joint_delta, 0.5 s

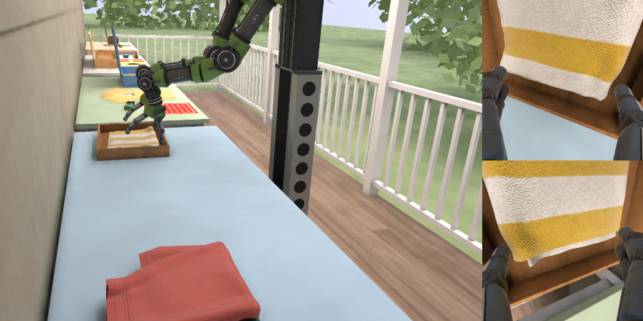R joints 2 14 70 0 -101 0, 564 -237 73, 38 -1 -92, 92 -3 38, 126, tips 0 -76 145, 12 74 146, -12 73 147. L joints -26 25 53 7 -94 23, 572 -7 75, 38 -2 -92, -92 3 -38, 126, tips 0 75 145, 12 -74 147, -12 -74 146. Torso joints 797. Base. Camera 762 1746 598, -32 -89 -34, -95 32 4

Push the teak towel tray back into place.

R502421659500509498500t500500500i500501500m500500500 L482408695465479528499t500500500i500500500m500500500 B500500500
